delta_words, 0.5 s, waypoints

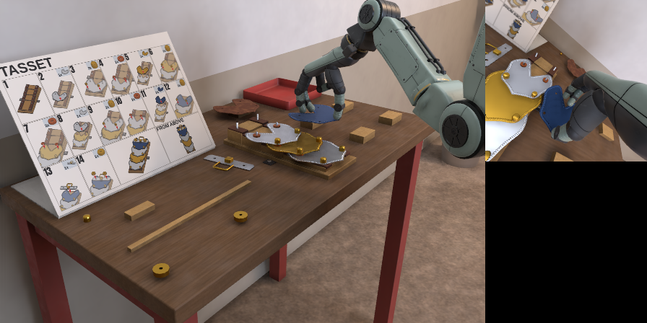R 188 397 1121, 1 100 0, -76 1 66, 68, tips 19 7 149, 30 99 150, 9 88 150, -14 51 68. Base. Camera 1277, 0 43 90, 100 1 0

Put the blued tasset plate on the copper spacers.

R left 118 up 12 near 24 tipleft 1 close 14t500511500i500496500m499493498r500500500 B500500500
